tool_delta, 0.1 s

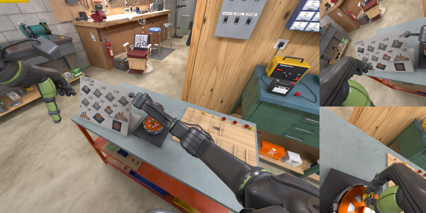R -29 554 516, 0 100 -1, 67 0 74, 7, tips 15 35 125, 23 54 125, 7 61 126, -10 43 55, -22 42 51. L -277 231 264, 1 100 0, 22 0 -97, 96, tips 15 12 123, 21 -106 124, 4 -106 125, -13 -107 122, -28 -104 102. Base. Camera 657, 0 67 74, 100 0 0

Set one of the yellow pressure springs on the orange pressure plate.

R500500500500500500493t499506498i500499500m499494498r500500500l500500500 L500500500 B500500500
